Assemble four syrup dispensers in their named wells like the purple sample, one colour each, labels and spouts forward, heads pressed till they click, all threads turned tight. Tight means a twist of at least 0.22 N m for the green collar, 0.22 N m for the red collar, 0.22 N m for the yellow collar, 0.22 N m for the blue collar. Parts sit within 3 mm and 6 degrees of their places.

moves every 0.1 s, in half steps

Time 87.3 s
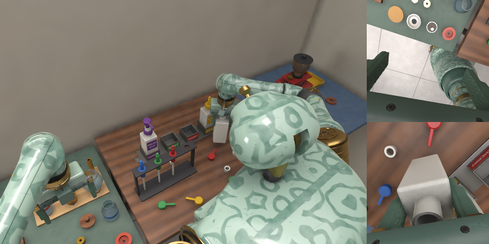C545 R543716462500600500401500515055e613661441 L432668339500600500579500561110e426632270

R453474485500604500500
R453476491498604500500
R454478497498602500500
R453480501500602500500
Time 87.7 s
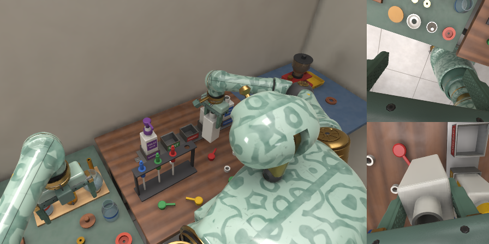C545 R533711460500600500440500580055e603657443 L432668339500600500579500561110e426632270

R454482505500604500500
R453482511500604500500
R453484520500602500500
R452488524500604502500
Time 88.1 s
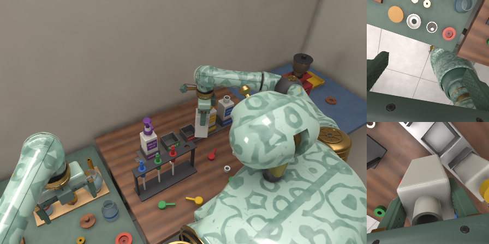C545 R523708463501600500514500599055e592652444 L432668339500600500579500561110e426632270

R452494532500604502500
R454500538500600500500
R463510536500584500500
R475518531502562501500
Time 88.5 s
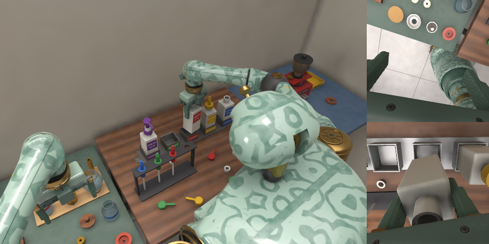C545 R513708470501600499576500565055e580649443 L432668339500600500579500561110e426632270

R488514517502534501500
hold
R502500500
R502500500500500500500
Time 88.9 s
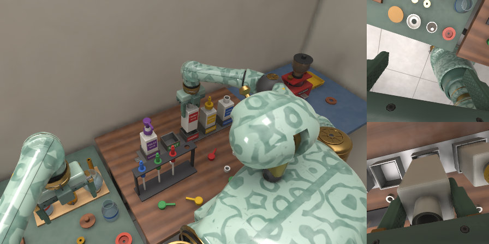C545 R511710473500600500585500553055e577650443 L432668339500600500579500561110e426632270

hold
R502502500
R501518498
R501536498
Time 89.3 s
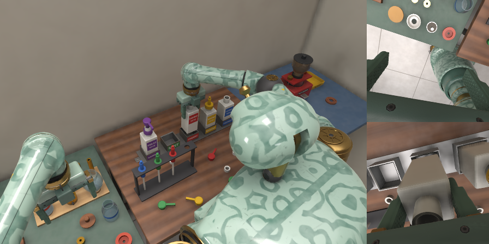C545 R511713472500600500585500553055e577651443 L432668339500600500579500561110e426632270

R501552498
R502556500
R500546500
R500532498
